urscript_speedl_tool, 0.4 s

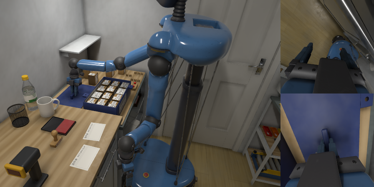R -433 797 1214, -4 98 -20, -98 0 22, 16. L -20 889 624, 0 100 0, -38 0 93, 94. Base. Camera 1639, 3 53 85, 100 -6 0

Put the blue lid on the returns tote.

speedl(in_tool([0.056, 0.000, -0.170, -0.07, -0.07, -0.04]), a=5) # right
rq_move(255) # right
speedl(in_tool([0.000, 0.000, 0.000, 0.00, 0.00, 0.00]), a=5) # left
rq_move(0) # left
set_base([0.000, 0.000, 0.000])
